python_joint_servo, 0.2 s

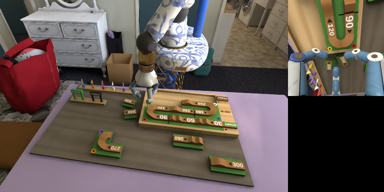R joints -17 43 -43 116 47 40 -15, 450 -127 100, 0 0 -100, 74 -67 0, 45, tips 0 -31 132, 26 15 132, -27 15 133. Torso joints 576. Base. Camera 1018 -97 594, -76 -5 -65, -7 100 0
arm.servo_j([-0.292, 0.753, -0.754, 2.027, 0.818, 0.697, -0.266])
arm.gripper.move(0.045)
arm.move_thumb(0.000, -0.031, 0.132)
arm.move_index(0.026, 0.015, 0.132)
arm.move_middle(-0.027, 0.015, 0.133)
torso.move(0.576)
base.move(0.000, 0.000, 0.000)

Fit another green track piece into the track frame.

arm.servo_j([-0.131, 0.869, -0.698, 1.924, 0.881, 0.684, -0.307])
arm.gripper.move(0.046)
arm.move_index(0.027, 0.015, 0.132)
arm.move_middle(-0.027, 0.015, 0.132)
